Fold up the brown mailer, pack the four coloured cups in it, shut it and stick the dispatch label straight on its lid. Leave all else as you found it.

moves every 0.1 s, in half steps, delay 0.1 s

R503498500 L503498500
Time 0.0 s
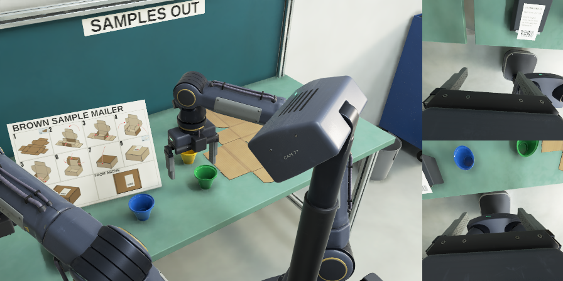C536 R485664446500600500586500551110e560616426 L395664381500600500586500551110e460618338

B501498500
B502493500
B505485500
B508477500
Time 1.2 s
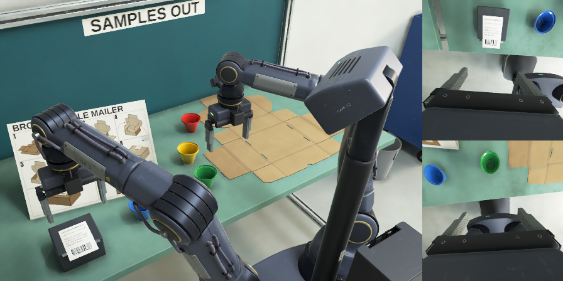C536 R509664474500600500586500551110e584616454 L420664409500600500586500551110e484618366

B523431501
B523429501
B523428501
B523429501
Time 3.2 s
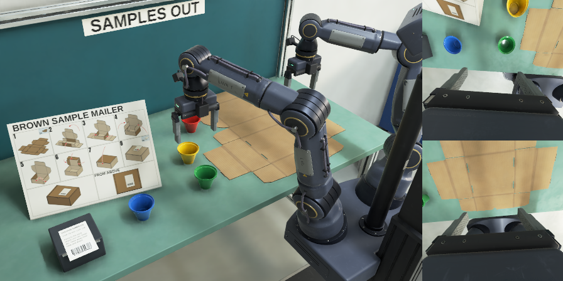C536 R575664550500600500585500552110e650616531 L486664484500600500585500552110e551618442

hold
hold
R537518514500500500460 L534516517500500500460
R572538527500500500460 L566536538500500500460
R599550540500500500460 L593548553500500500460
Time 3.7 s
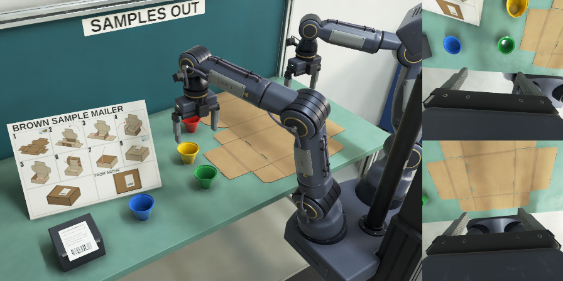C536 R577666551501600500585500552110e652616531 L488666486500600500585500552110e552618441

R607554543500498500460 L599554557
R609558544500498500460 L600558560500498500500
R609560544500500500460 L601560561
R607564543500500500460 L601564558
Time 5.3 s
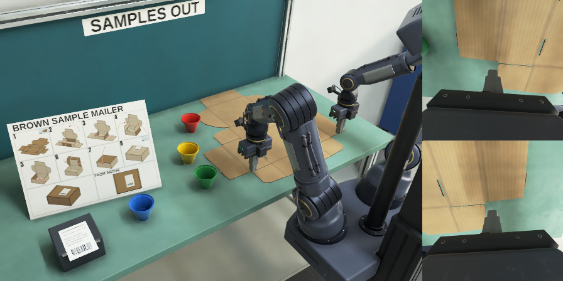C536 R627722572500600499584500553000e676617532 L535722514500600500585500553000e545619450

hold
R497520498 L498518499
R494538498 L496538499
R496540499 L496542499
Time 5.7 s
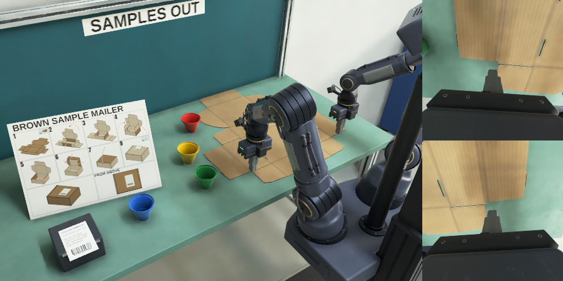C536 R627723572500600500584500554000e675617533 L535723514500600500585500553000e544619451

R498530499 L500530497
R498516496502500501500 L506514499
R497506493 L508506503
R491506491 L511506505
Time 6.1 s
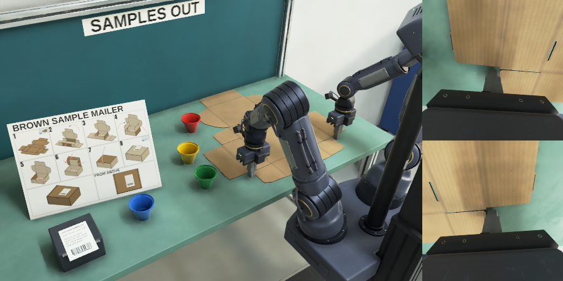C536 R626729572500600500584500553000e671617536 L534729514500600500585500553000e541620455

R488506489 L515506506
L515506506
R491506491
hold
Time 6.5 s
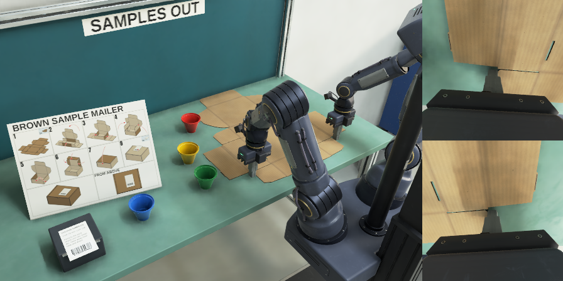C536 R625729572501600500584499553000e670617536 L535729515499600500585501553000e541620456

hold
R495498494 L508498503
R495490494 L508490503
R496480495 L506480502
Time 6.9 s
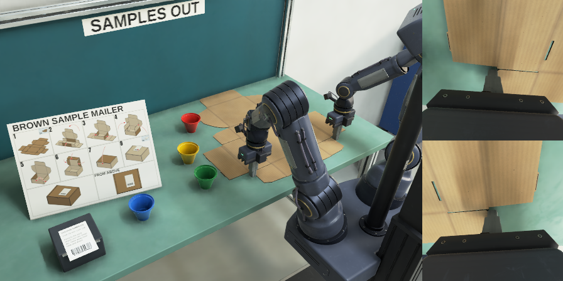C536 R625729571501600500585499553000e670618536 L535729515499600500585501553000e541620456

R495472494 L508472503
R491464491 L511464505
R487458491 L516458509
R481452486 L523454512
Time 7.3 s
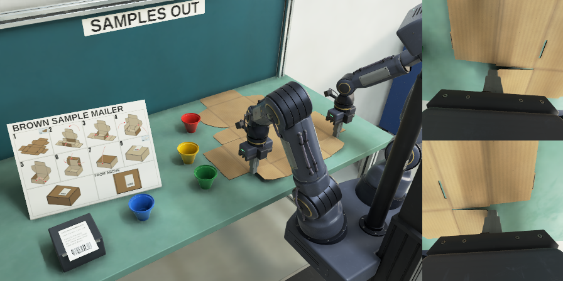C536 R624724571501600500585499553000e673617533 L536724515499600499585501553000e543619453

R474454481 L530452517
R463456476 L540454524
R455462470 L546464528
R443474463 L557476537
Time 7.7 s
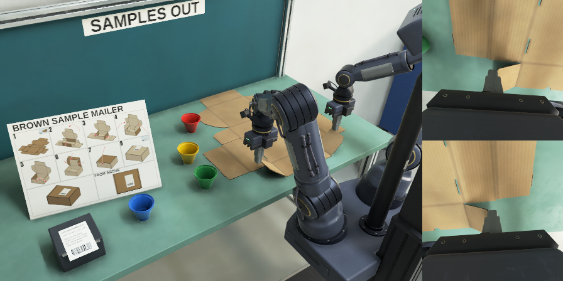C536 R620715568501600501585499553000e676617531 L540714518499600499584502554000e546618450

R435490457 L567492541
R435500457496500505500 L567498541504500495500
R437508457494500508500 L563506539506500492500
R444520462492500514500 L559520535511500485500
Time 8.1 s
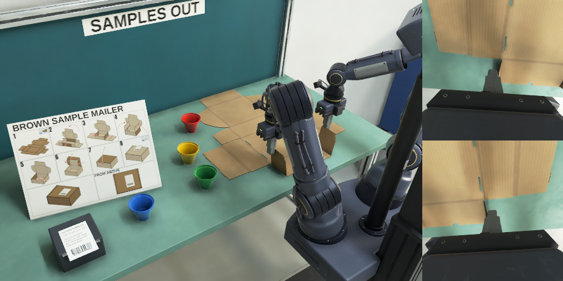C536 R608711561500600500585501553000e671617532 L552711526500600500585500553000e544619455

R450530466489500519500 L552532530513500482500
R464540474488500521500 L539542521512500479500
R476546482489500519500 L527544514511500481500
R485546487489500519500 L519546509513500482500
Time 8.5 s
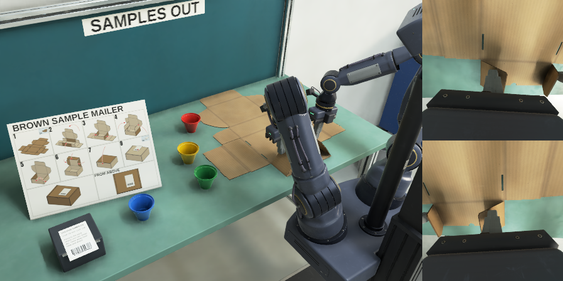C536 R598716555490599494584512553000e666617535 L562716532510599506584488553000e542620462

R491540491491500516500 L511538505511500485500
R495530494e483502510 L508532503
R496522495498500503500e481502506 L506524502502500497500
R498512496
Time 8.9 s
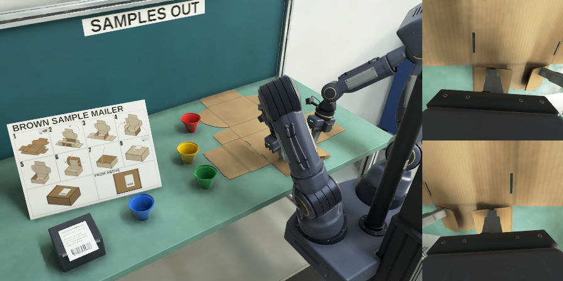C536 R595725552479597487582525552000e662618538 L565725534521597514582475552000e539621465

R503500500501500498500 L500498497499500502500
R512470511506500492500 L486470495493500510500
R524438528510500483500 L465438490490500517500
R535424557512500484500 L434424492490500517500
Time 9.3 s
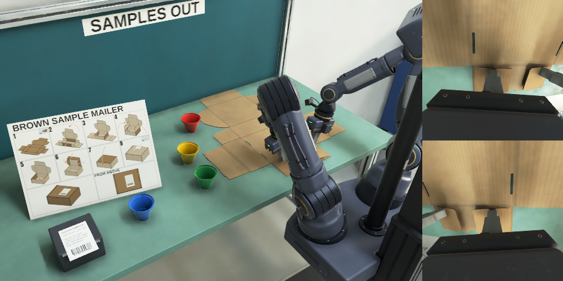C536 R595726552479597487582525552000e662617537 L565726534521597513582475552000e540621465

R538438584509500487500 L408438500491500513500
R530460608505500489500 L391460520493500510500
R516478621505500489500 L383478539494500508500
R501496624506500492500 L385496553494500508500
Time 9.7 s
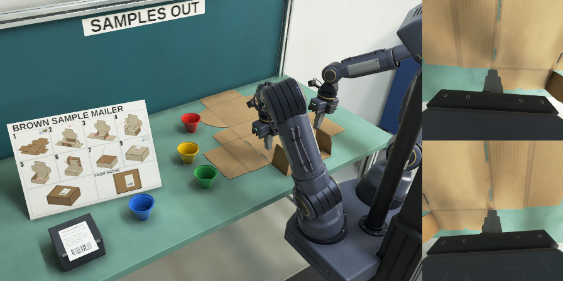C536 R602712569490599494584512553000e666617536 L547712535510599506584488553000e541620460

R492506627506500492500 L388506559496500509500e455530566
R487510627506500492500 L391510564496500509500
R485510623506500492500 L396510565496500509500
R482518620506500495500 L399518568497500508500
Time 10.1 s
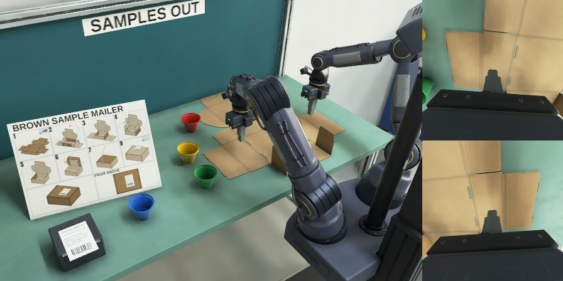C536 R601713595496600497584505553000e654622547 L524712547505600502584495553000e533626473

R478528615505500496500 L405528569497500508500
R474538590504500498500 L428538562
R474540563 L454538550
R483526530 L478526526
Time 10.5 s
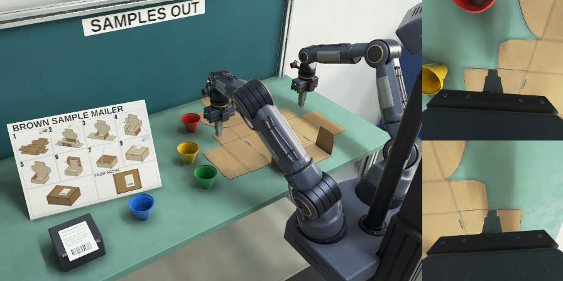C536 R597718619500600499584501554000e641632561 L505718561500600499585500553000e525636489

R493508510
L501498498
hold
R501500498
